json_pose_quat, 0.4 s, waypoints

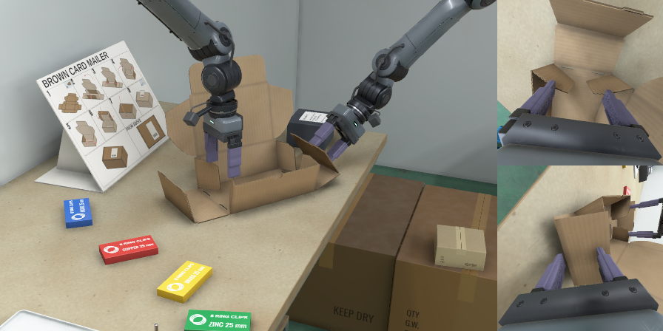R 359 -154 863, 2 78 -63, 1 63 78, 60. L 360 132 893, 0 -1 -100, 100 -1 0, 90. Base. Camera -870 853 1517, 77 -50 -40, -54 -84 1
{"right": {"position": [0.359, -0.154, 0.863], "rotation": [0.006, 0.011, 0.902, 0.432], "gripper": 0.060}, "left": {"position": [0.360, 0.132, 0.893], "rotation": [0.004, 0.711, 0.703, -0.003], "gripper": 0.090}, "base": [0.000, 0.000, 0.000]}

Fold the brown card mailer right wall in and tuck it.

{"right": {"position": [0.358, -0.159, 0.852], "rotation": [0.006, 0.011, 0.898, 0.440], "gripper": 0.064}, "left": {"position": [0.359, 0.138, 0.889], "rotation": [0.001, 0.711, 0.704, -0.002]}}
